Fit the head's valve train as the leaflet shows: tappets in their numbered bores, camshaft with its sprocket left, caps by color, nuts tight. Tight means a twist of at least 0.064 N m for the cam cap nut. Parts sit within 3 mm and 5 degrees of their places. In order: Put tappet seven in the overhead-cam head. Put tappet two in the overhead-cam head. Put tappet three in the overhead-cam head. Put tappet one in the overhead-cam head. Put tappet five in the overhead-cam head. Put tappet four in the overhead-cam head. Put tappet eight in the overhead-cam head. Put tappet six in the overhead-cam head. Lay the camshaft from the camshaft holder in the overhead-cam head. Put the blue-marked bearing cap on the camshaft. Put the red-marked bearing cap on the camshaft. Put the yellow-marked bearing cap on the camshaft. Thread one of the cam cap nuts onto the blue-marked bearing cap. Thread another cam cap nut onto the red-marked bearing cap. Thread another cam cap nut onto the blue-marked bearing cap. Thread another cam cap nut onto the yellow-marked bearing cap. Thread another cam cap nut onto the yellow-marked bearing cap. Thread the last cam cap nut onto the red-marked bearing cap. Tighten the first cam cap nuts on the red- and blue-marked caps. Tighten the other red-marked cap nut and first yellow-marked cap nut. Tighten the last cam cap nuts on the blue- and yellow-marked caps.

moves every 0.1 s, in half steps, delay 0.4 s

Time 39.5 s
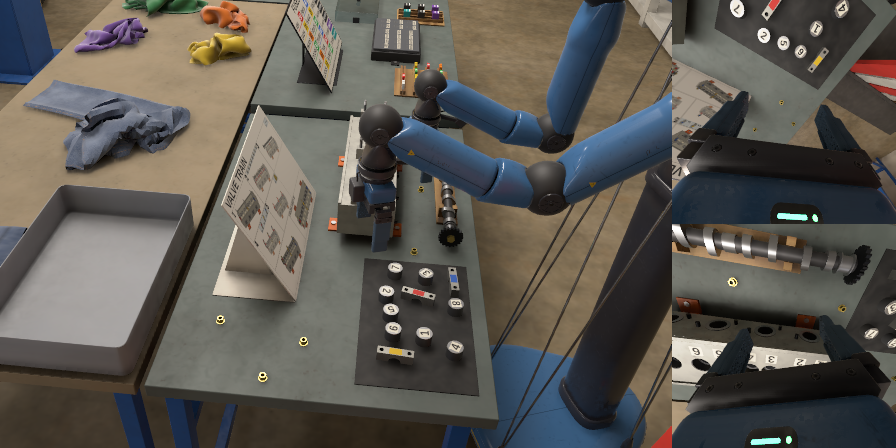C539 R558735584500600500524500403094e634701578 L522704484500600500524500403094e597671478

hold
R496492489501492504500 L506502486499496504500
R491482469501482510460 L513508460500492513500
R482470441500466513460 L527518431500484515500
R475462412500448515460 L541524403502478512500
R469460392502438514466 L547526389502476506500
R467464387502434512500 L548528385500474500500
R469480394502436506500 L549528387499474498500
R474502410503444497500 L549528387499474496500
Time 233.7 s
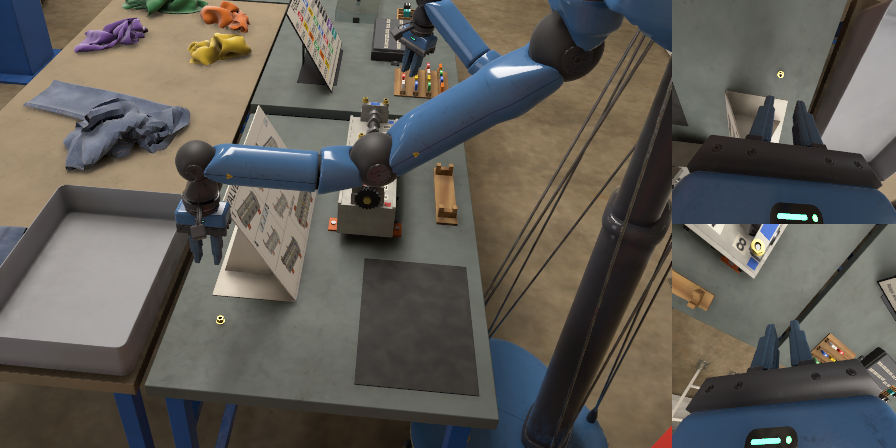C539 R558713676488598512431483570019e616689617 L442726485500600500400500509028e522665488

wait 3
R501504498 L500504500
R501516498e500516500 L500516500e500518500
R500530500e499532502 L500530500e502536501
R500542500e499542502 L502542501e502544501
R499550502e503542499 L500550500e500542500
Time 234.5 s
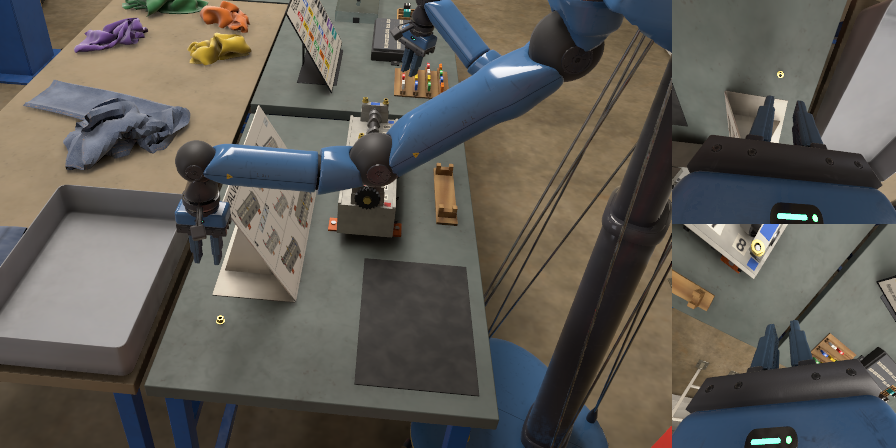C539 R557712676488598512431483570019e615688617 L442726485500600500400500509028e522665488

R500550500e503542499 L500550500e500542500
R501544498e501542498 L501544498e500542500
R501540498e500542500 L501540498e500542500
R502540501e500542500 L500540500e500542500
R502542501e500542500 L500542500e500542500
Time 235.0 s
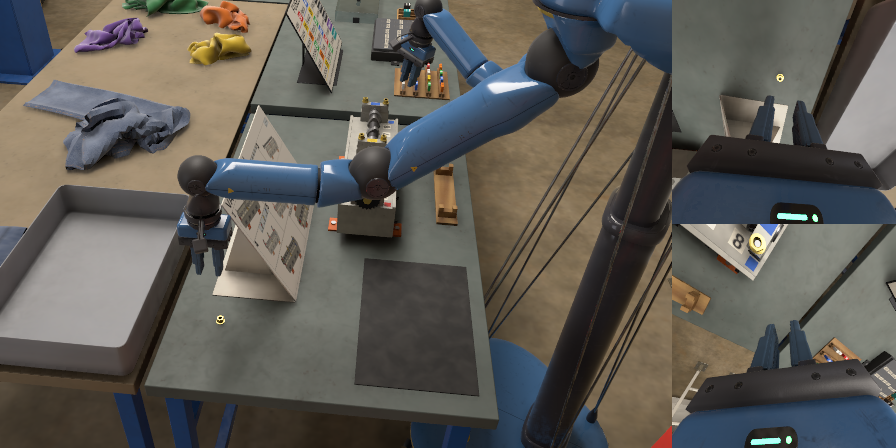C539 R557720676488598512431483570019e616697617 L442734485500600500400500509028e522674488

R500540500e500542500 L500540500e500542500
R500540500e500540500 L500538500e502542501
R500540500e500540500 L500540500e500542500
R501540498e500540500 L500540500e500542500
R501536498e499540502 L500538500e500544500
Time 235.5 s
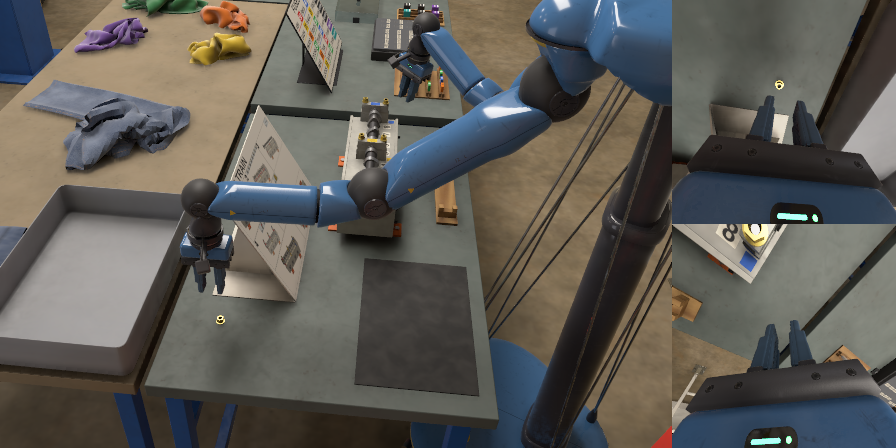C539 R558734676488598512431483570019e616709617 L442748485500600500400500509028e522685488

R500528500e495538504 L500528500e502544501
R500516500e498524504 L502516501e502528501
hold
L500498500
hold
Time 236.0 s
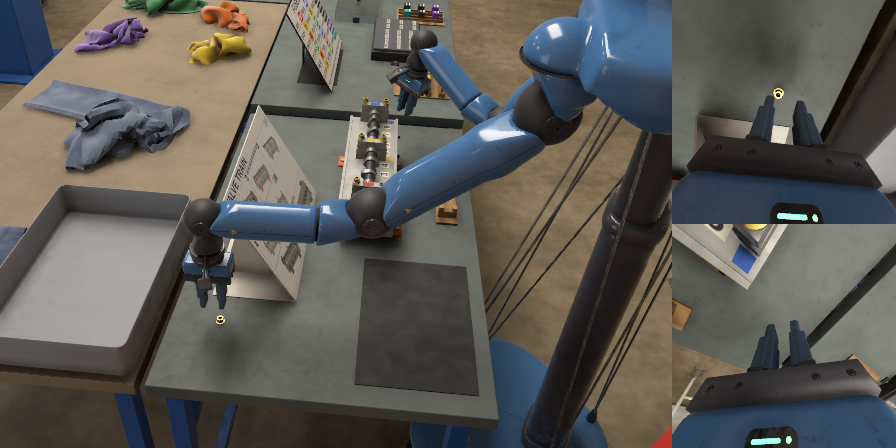C539 R557745676488599512431483570019e616720617 L442759485500600500400500509028e522697488

L501500498
hold
L502508501
L506520506
L508522507
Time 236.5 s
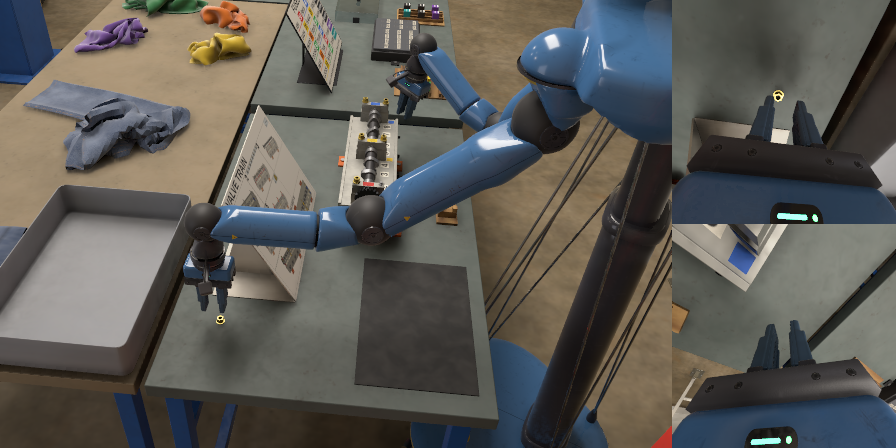C539 R557747676488598512431483570019e616723617 L442760485500600500400500509028e522700488

L504512505
hold
hold
hold
L505514498500502500500
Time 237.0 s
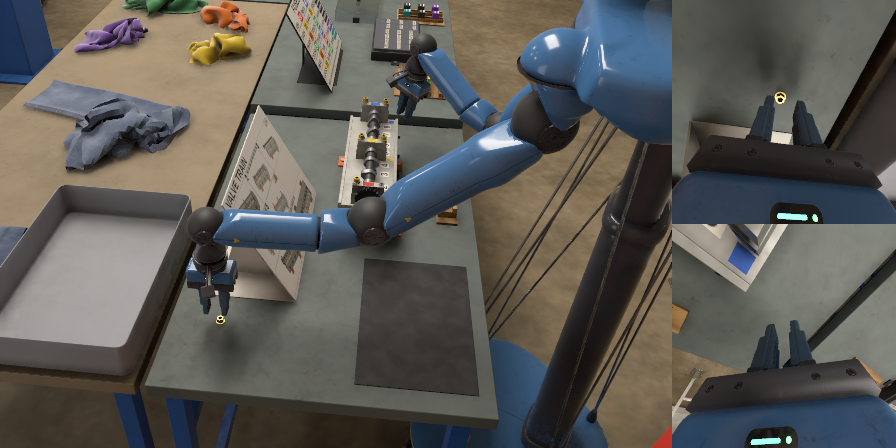C539 R557747676488598512431483570019e616723617 L443764486500600500400500509028e523701489

L508528498
L507534499500502500500
L503528499
L502518501
hold
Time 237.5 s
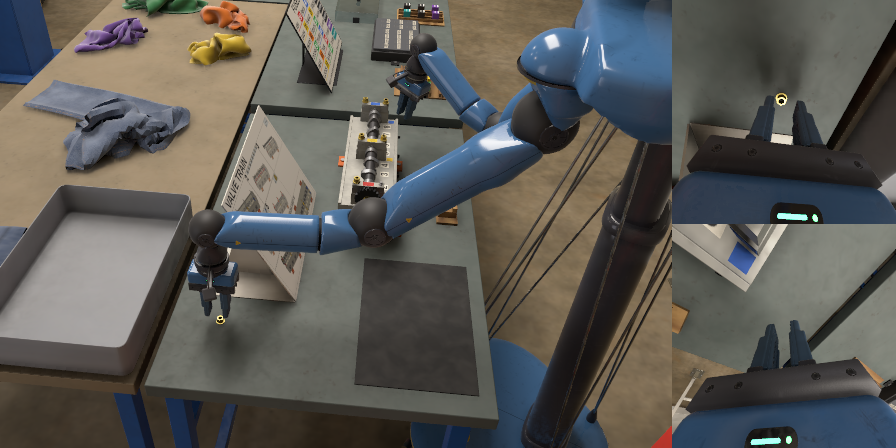C539 R557747676488598512431483570019e616723617 L443766486500600500400500510028e523702489

hold
L500498500500500500479
hold
hold
hold
hold
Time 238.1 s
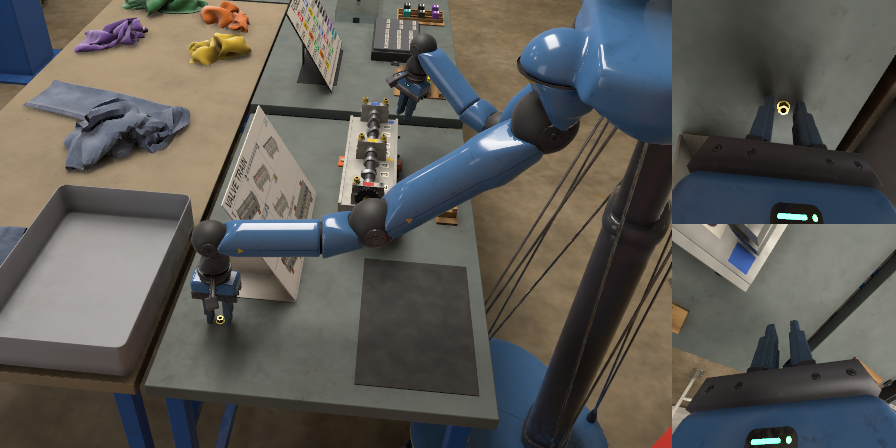C539 R557747676488598512431483570019e616723617 L444771486500600500401500510028e523702489

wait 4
R500498500
R500492500e499492502 L501494498e500494500
R500480500e500480500 L501480498e500482500
R502466501e500466500 L500466500e500468500
R502456501e499460502 L502456501e502462501
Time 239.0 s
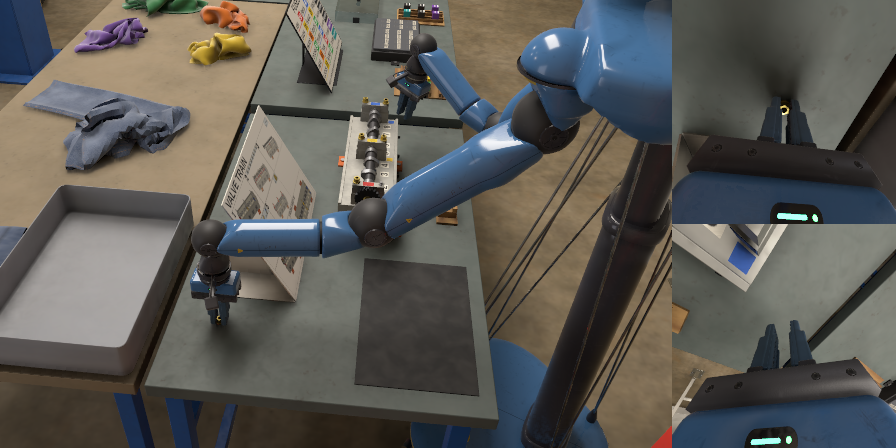C539 R557747676488598512431483570019e616723617 L444771486500600500401500510012e523702489

R501448498e498456504 L502446501e503462499
R501452498e499458502 L502452501e502462501
R500458500e500460500 L500458500e500460500
R500462500e500460500 L500462500e500460500
R500460500e500460500 L498460499e500460500
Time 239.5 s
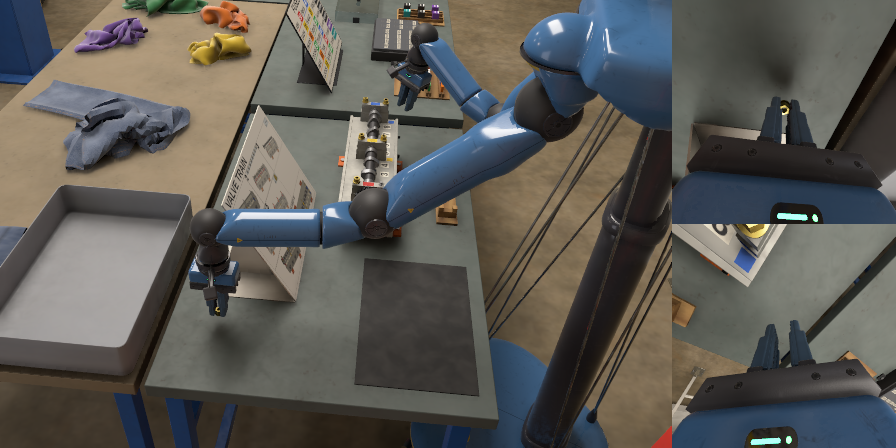C539 R557739676488598512431483570019e615717618 L444763486500600500401500510012e523696489

R500460500e500460500 L501460498e500460500
R502460501e500460500 L501460498e500460500
R503462499e501460498 L500462500e500460500
R501464498e501462498 L500462500e500460500
R500462500e500460500 L500460500e500462500
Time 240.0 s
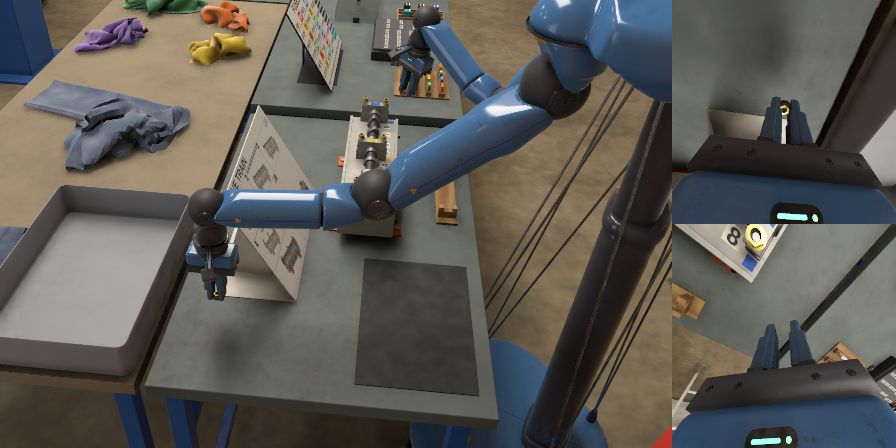C539 R557727676488598512431483570019e615706618 L444751486500600500401500511012e523685489

R500460500e500460500 L500460500e502462501
R500466500e501462498 L502466501e500460500
R500478500e504468497 L502478501e500464500
L500490500
hold
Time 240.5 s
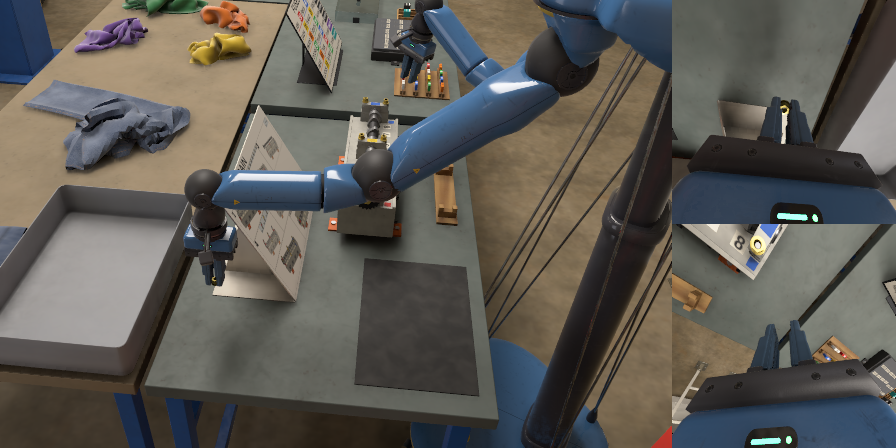C539 R557717676488598512431483570019e615695618 L444742486500600500401500510012e523674489

hold
hold
hold
B500500501
B497496506
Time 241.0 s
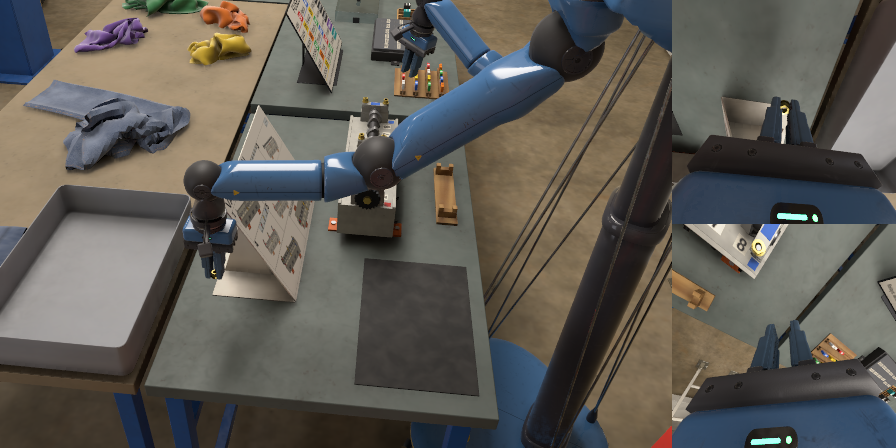C539 R557713676488599512431483570019e616689617 L444737486500600500401500510012e523667489

B492488514
B487480523
B483473531
B480466538
B477461544
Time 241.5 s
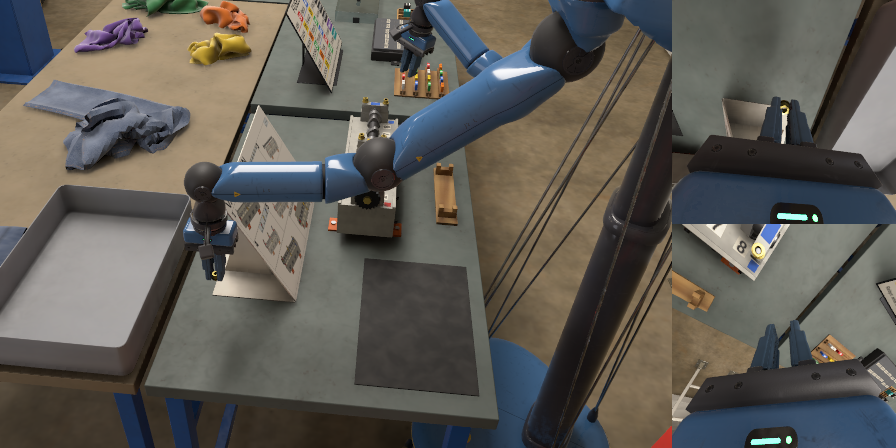C539 R556713675488599512430483569019e616689617 L445737484500600500400500509012e524667488

B475458549
B474455552
B474454553
B474456552
B475458549
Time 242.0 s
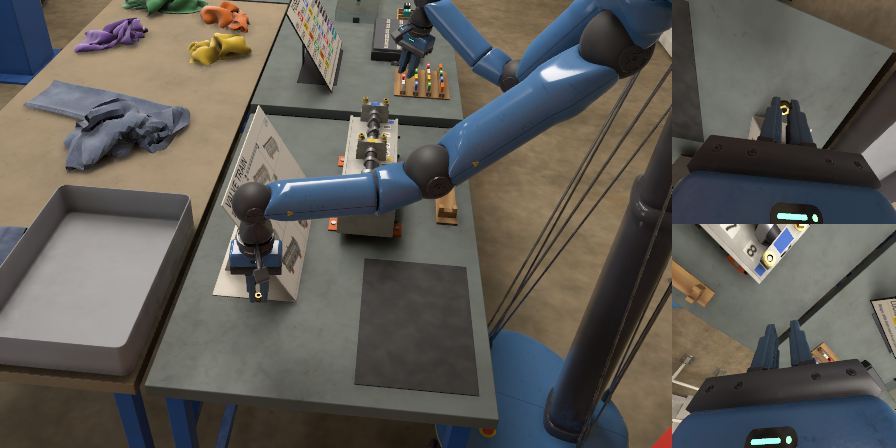C539 R555712673486598510421483558019e620689623 L471736468500600500400500495012e546667483

B477461545
B479466540
B483473533
R497500497 B487480524
B492487515
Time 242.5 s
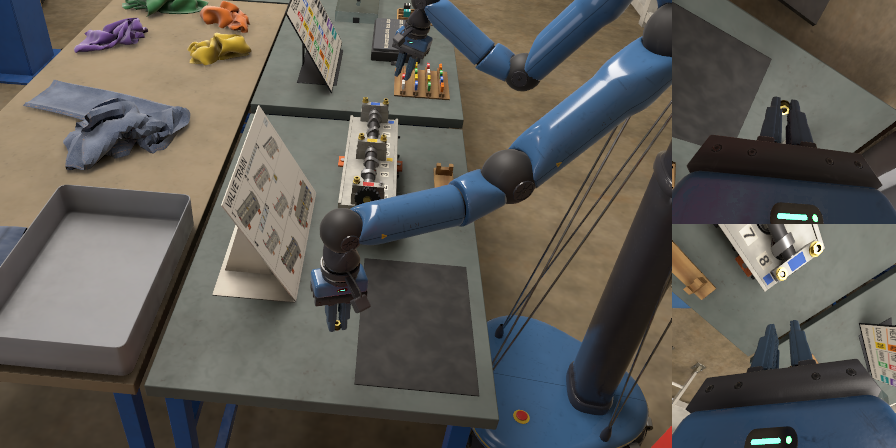C539 R552712669484598508411483542019e626689633 L510736452500600500403500476012e580668481

B497495506
hold
hold
hold
hold
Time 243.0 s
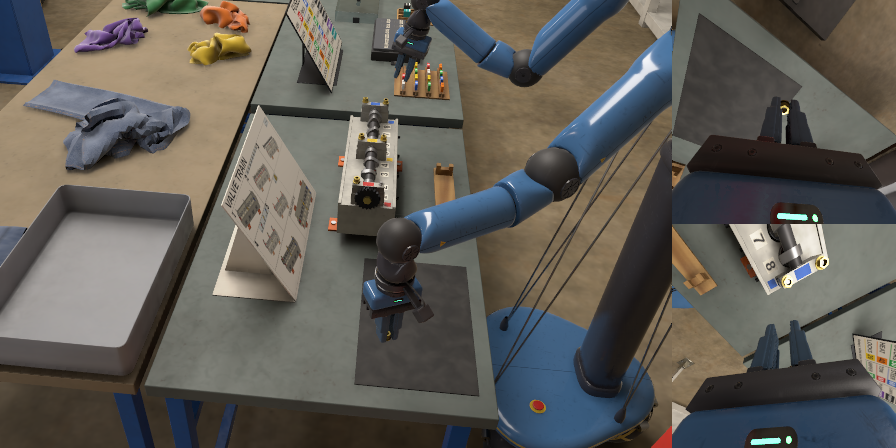C539 R551712667484598506407483533019e628689639 L530736447500600500406500467012e600668483

hold
hold
hold
hold
hold
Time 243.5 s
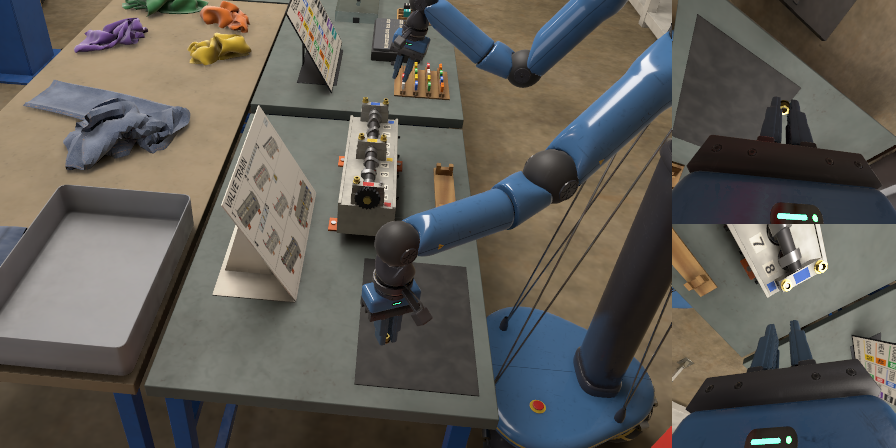C539 R551712666484598506407483533019e628689639 L529737446500600500406500467012e600667483

L502496526500474500500
L501490556500444500500
L503488582500420500500
L504486596500406500500
L504488601500400500500
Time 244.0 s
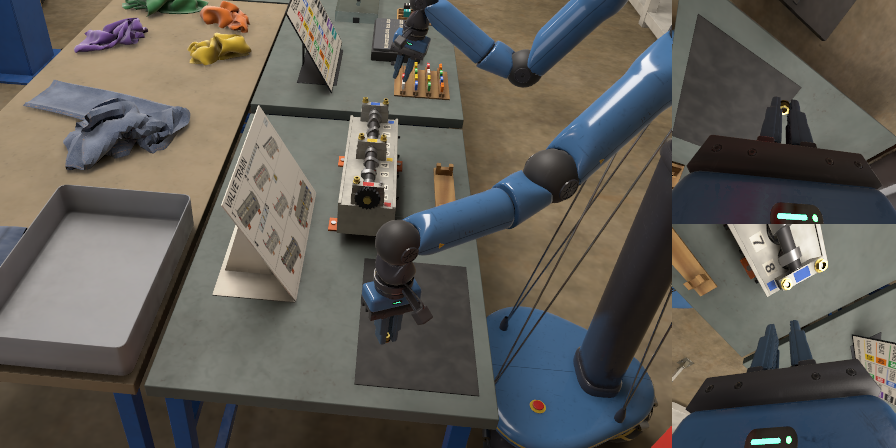C539 R551712666484598506407483533019e628689639 L529737447500600500407500464012e600668483

L503488599502400499500
L502488598503402500500
L501488596503402500500
L502488598502400499500
L503486599502400499500
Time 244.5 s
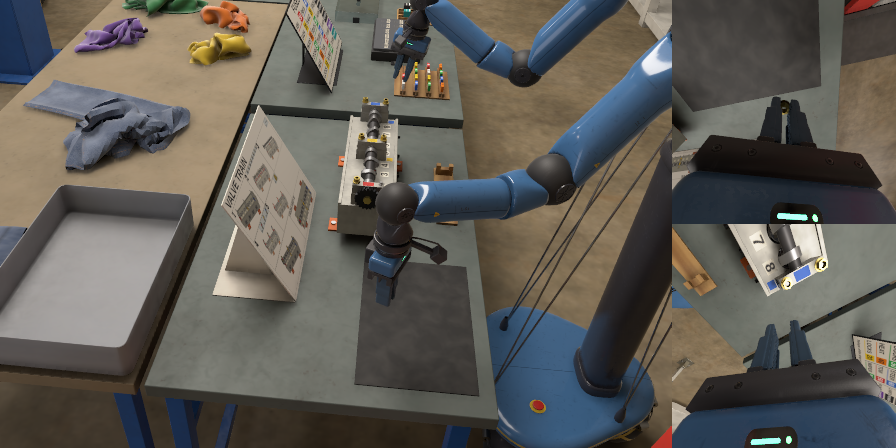C539 R551712667484598506407483533019e628689639 L530734468500600499454499411012e606678495

L503486599500400500500
L502488598500400500500
L502488598501400502500
L502486598501400502500
L504486596502400499500
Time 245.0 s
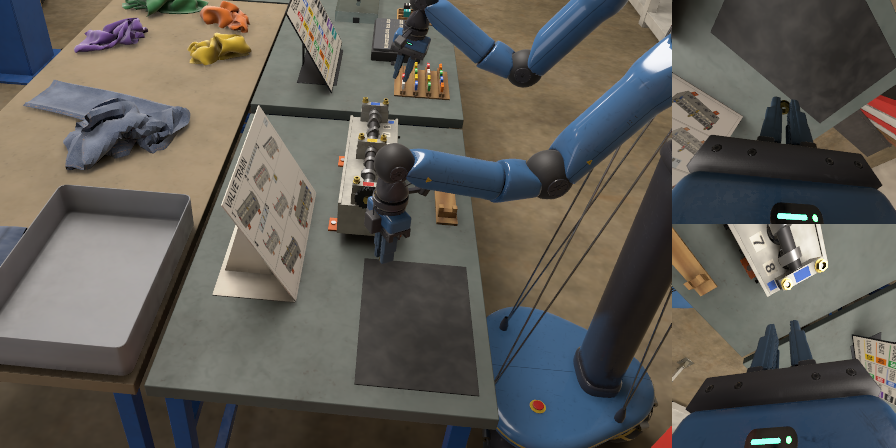C539 R551712667484598506407483533019e628689639 L531730498500600500553500415012e609683507

L504486596502402499500
L502488598501402502500
L502488598501400502500
L502488598500398500500
L504490596500400500500
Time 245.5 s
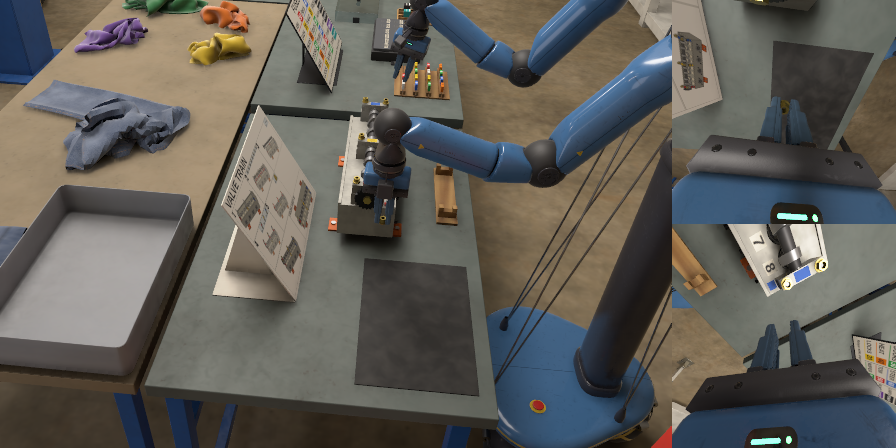C539 R551712667484598506407483533019e628689639 L531726525500600500600500493012e610684518

L503496582501418502500
L503504558503440500500
L501504532502466499500
L500500510500488500500
hold
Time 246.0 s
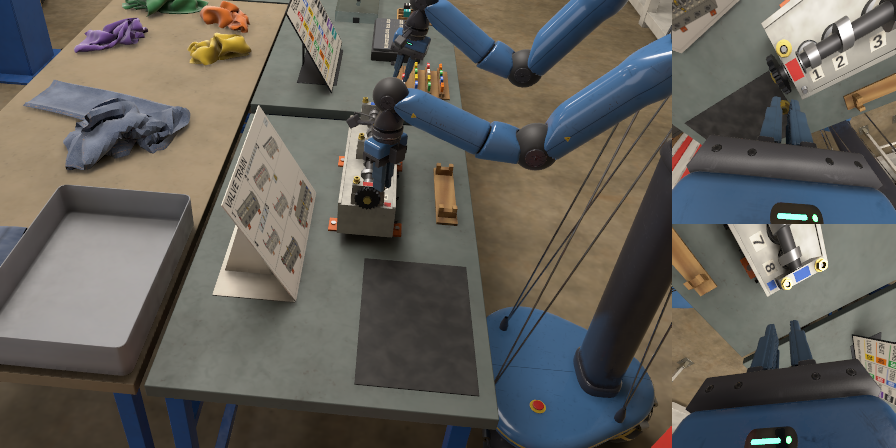C539 R551712667484598506407483533019e628689639 L532724551500600499566501575012e608681530

hold
hold
hold
hold
L503500500
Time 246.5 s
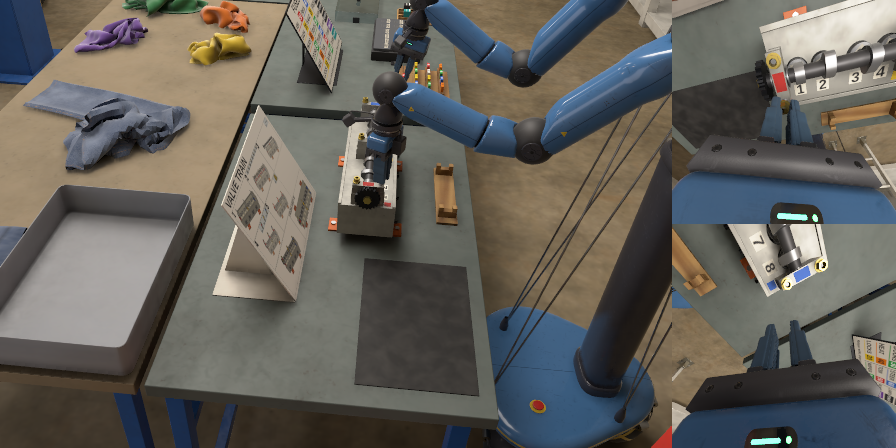C539 R551712667484598506407483533019e628689639 L532724557500600500548500588012e607680534

hold
hold
L500498500
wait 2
L500502503
L500506503
L498508501
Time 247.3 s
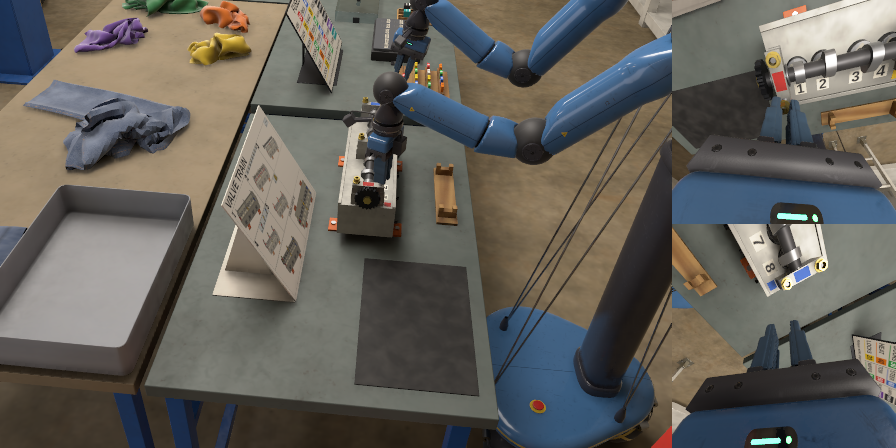C539 R551712667484598506407483533019e628689639 L532724557500600500548500588012e607680533

L500508500500518500500
L500504500500562500500
L500502500500600500500
L500502500500614500500
L500502500500616500500
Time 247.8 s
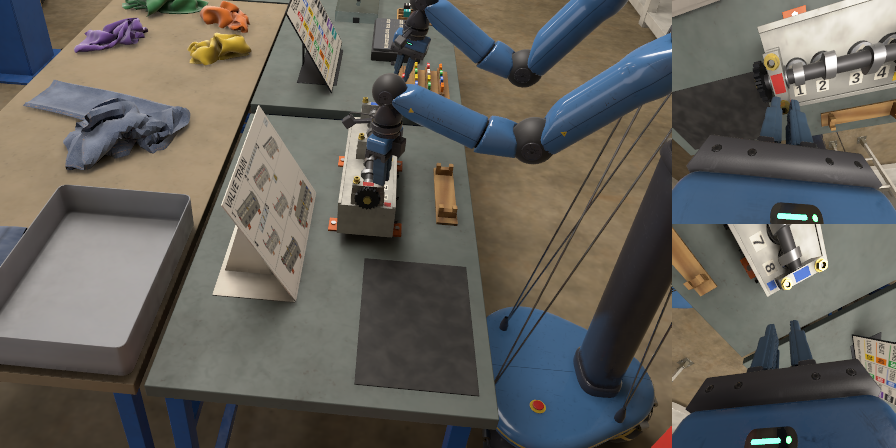C539 R551712667484598506407483533019e628689639 L532726558500600500550500587012e607680534

L500502500500616500500
L500502500500616500500
L500502500502616499500
L500502500502616499500
L500502500500616500500
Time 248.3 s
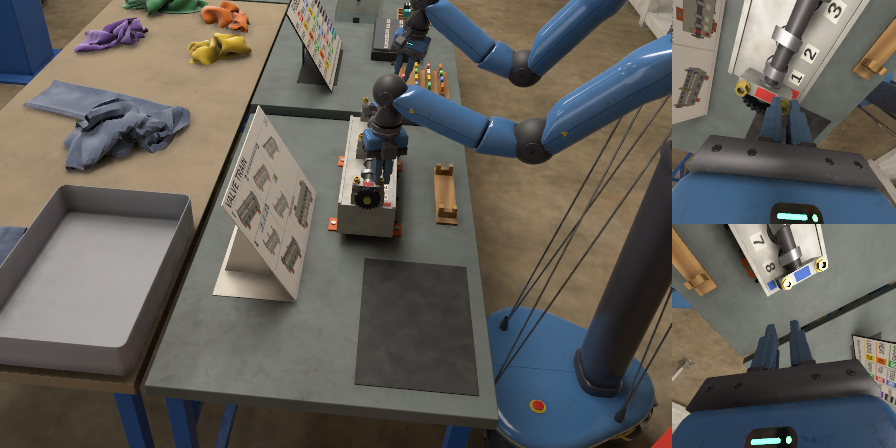C539 R551712667484598506407483533019e628689639 L532726558500600500600500509012e607680534

L500502500500616500500
L500502500500616500500
L500502500500616500500
L500502500500616500500
L498502501500616500500
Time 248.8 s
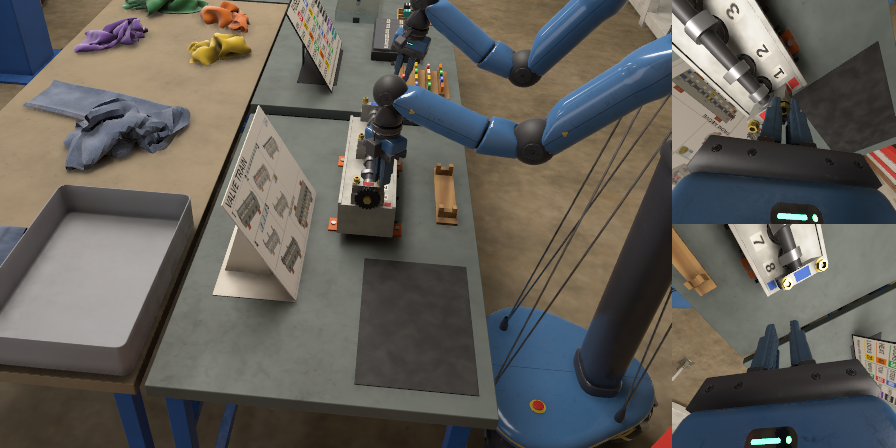C539 R551712667484598506407483533019e628689639 L532726558500600500553500415012e607680533

L498502501500616500500
L498502501500616500500
L498502501500616500500
L498502501500616500500
L498502501500616500500
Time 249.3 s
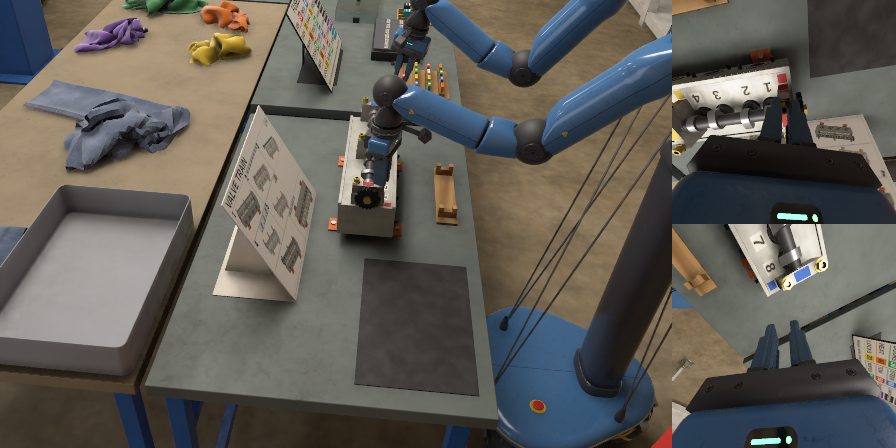C539 R551712667484598506407483533019e628689639 L532726558500600500449500414012e607680533

L498502501500614500500
L498502501500616500500
L498502501500616500500
L498502501500616500500
L498502501500616500500
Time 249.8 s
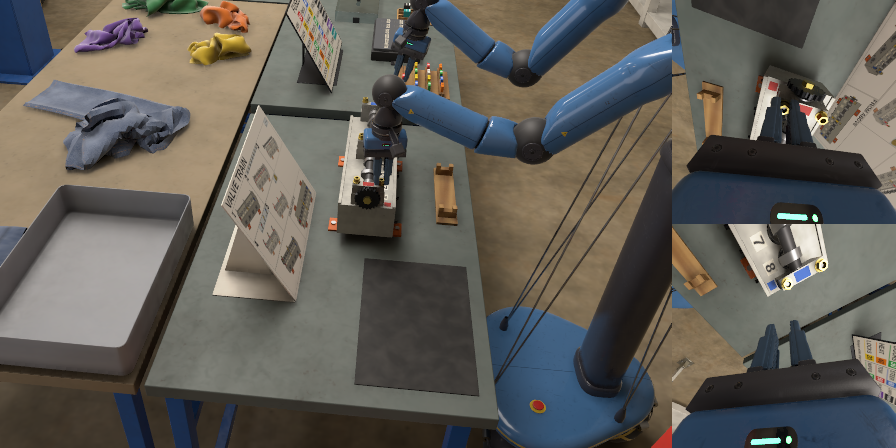C539 R551712667484598506407483533019e628689639 L532726557500600500400500507012e607680534

L500502500500616500500
L500502500500604500500
L500502500500578500500
L500502500500548500500
L500502500500522500500
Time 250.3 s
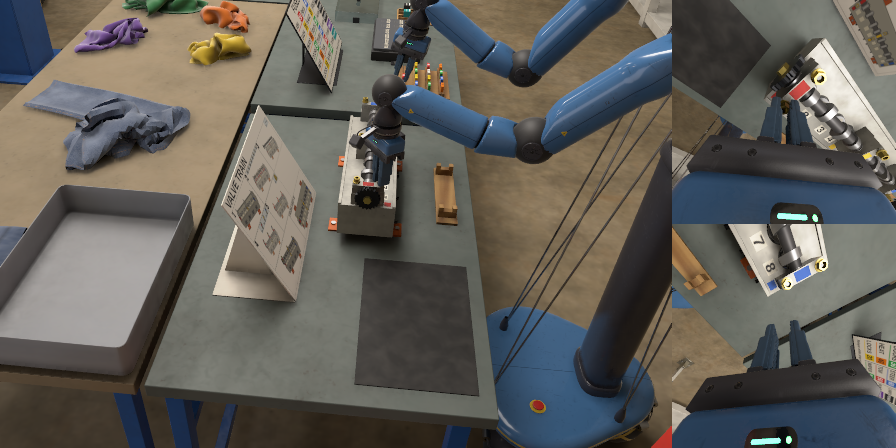C539 R551712667484598506407483533019e628689639 L532726558500600499451501587012e607680534

hold
hold
L500502500500498500514
L500502500500498500507
hold
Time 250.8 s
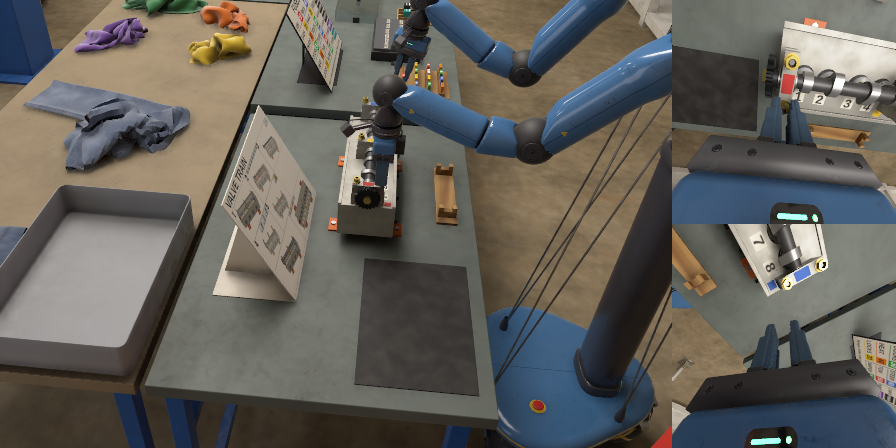C539 R551712667484598506407483533019e628689639 L532726558500600499512501599012e607680534

hold
hold
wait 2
R499500498503478498503 L500478500500484500500
R498502497506454495500 L497460500500464500503
R496506495508438494500 L493464500500434500500
